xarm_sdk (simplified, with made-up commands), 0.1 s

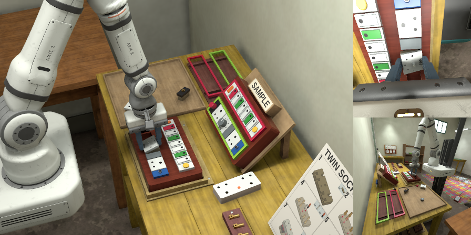R 385 65 68, 3 1 -100, -100 -2 -3, 43. Base. Camera 177 -1162 1225, 18 74 -65, 96 -28 -6
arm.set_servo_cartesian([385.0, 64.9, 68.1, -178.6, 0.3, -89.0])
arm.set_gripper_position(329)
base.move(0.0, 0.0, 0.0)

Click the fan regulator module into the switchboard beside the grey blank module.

arm.set_servo_cartesian([385.6, 65.2, 64.2, -178.9, 0.3, -89.2])
arm.set_gripper_position(251)
base.move(0.2, 0.0, 0.0)
